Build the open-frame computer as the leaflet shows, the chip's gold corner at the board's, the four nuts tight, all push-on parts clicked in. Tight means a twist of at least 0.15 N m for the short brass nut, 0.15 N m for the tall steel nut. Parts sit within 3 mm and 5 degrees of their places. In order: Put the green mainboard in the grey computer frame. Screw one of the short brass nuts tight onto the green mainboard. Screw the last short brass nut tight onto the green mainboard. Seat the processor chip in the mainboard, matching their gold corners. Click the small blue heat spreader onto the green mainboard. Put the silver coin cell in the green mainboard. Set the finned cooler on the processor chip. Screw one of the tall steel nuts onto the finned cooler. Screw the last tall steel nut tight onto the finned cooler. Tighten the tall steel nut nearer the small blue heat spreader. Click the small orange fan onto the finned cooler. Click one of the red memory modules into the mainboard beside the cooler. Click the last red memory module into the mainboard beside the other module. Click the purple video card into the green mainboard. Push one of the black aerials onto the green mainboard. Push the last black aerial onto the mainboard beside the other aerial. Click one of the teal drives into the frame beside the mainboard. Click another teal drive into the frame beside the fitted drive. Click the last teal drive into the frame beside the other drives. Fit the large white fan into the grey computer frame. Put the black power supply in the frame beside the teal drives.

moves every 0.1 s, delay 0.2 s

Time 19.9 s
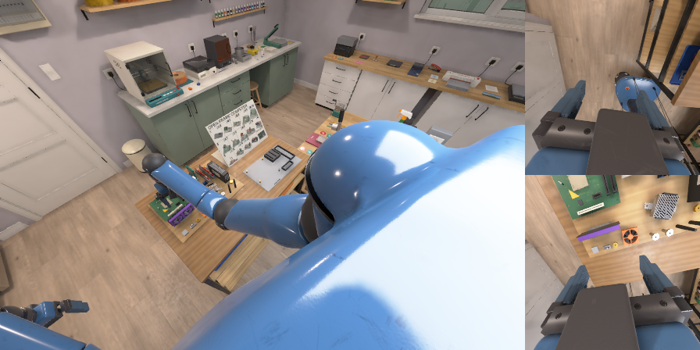C552 R407674350500600500571500571094e474630310 L347681242500600500571500571094e417648215 E455552

B499479521
B499483517
B499487513
B499491509
B500495505
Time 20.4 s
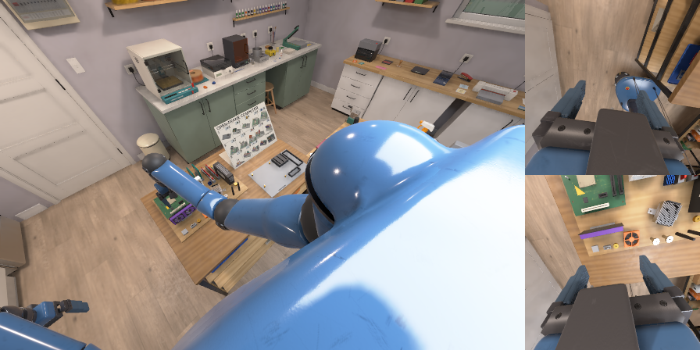C552 R407674350500600500571500571094e474630310 L347681242500600500571500571094e418648214 E455552

hold
hold
E502500
E517502
E545504
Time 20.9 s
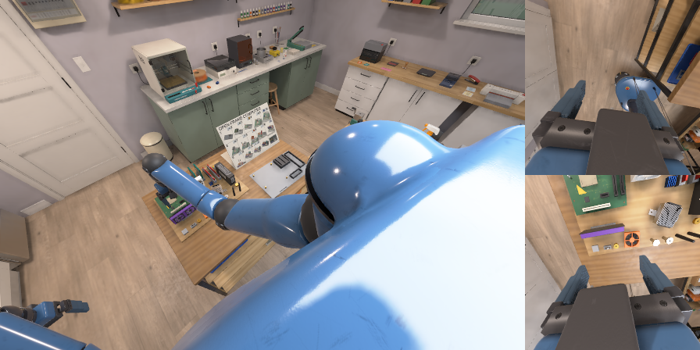C552 R407674351500600500571500571094e475630310 L347682243500600500571500571094e418648215 E455552

E576507
E596509
E597510
E577508
hold
